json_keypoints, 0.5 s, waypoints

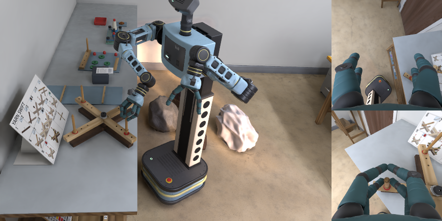R 512 164 203, 73 25 -64, 32 -95 0, 0, tips 19 -5 131, 19 9 130, -19 13 131, -19 -13 131. L 402 471 435, 42 24 -88, 73 -67 16, 112, tips 19 66 131, 19 -66 131, -19 -66 131, -19 66 131. Base. Camera 1076 1238 1196, -48 -63 -61, -83 56 7
{"right": {"points": [424.9, 135.0, 280.2, 508.7, 173.9, 203.0, 515.2, 155.0, 203.1], "thumb": [18.8, -4.7, 130.7], "index": [18.6, 8.5, 130.4], "middle": [-18.6, 13.0, 130.7], "ring": [-18.6, -12.5, 130.7]}, "left": {"points": [352.0, 442.1, 540.7, 449.9, 427.2, 446.2, 353.9, 514.8, 424.8], "thumb": [18.6, 66.1, 131.0], "index": [18.6, -66.1, 131.1], "middle": [-18.6, -66.1, 131.1], "ring": [-18.6, 66.1, 131.0]}, "base": [0.0, 0.0, 0.000]}

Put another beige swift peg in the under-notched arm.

{"right": {"points": [424.9, 134.4, 263.7, 508.6, 173.3, 186.4, 515.1, 154.4, 186.4], "thumb": [18.8, -3.0, 129.9], "index": [18.6, 5.6, 129.5], "middle": [-18.6, 7.9, 128.9], "ring": [-18.6, -7.8, 129.0]}, "left": {"points": [352.1, 442.2, 540.7, 449.9, 427.3, 446.1, 353.9, 514.9, 424.7]}, "base": [-0.1, 0.1, 0.000]}
